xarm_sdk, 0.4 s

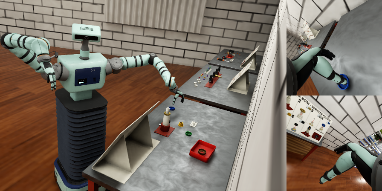R 420 -336 353, 0 0 -100, 100 0 0, 81, tips 13 -10 103, 18 89 104, 3 90 105. L 436 592 77, 1 1 -100, -6 -100 -1, 72, tips 12 4 105, 18 -81 106, 3 -81 106. Base. Camera 1616 -657 850, -72 56 -40, 57 81 10
right.set_servo_cartesian([419.8, -336.3, 352.6, -179.9, 0.0, 90.0])
right.set_gripper_position(850)
right.move_thumb(12.6, -10.3, 103.3)
right.move_index(17.8, 89.0, 104.3)
right.move_middle(3.4, 89.6, 105.3)
left.set_servo_cartesian([436.4, 591.5, 77.0, -179.5, -0.5, -3.5])
left.set_gripper_position(764)
left.move_thumb(12.2, 3.7, 104.7)
left.move_index(17.8, -81.2, 105.5)
left.move_middle(3.2, -81.4, 105.6)
base.move(0.0, 0.0, 0.0)

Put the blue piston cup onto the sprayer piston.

right.set_servo_cartesian([420.0, -336.4, 352.5, -179.8, -0.1, 90.0])
left.set_servo_cartesian([401.1, 576.4, 57.0, -180.0, -0.1, -2.2])
left.move_thumb(12.3, 3.7, 104.7)
left.move_index(17.7, -81.3, 105.5)
left.move_middle(3.2, -81.6, 105.6)
base.move(-0.1, -0.1, 0.0)
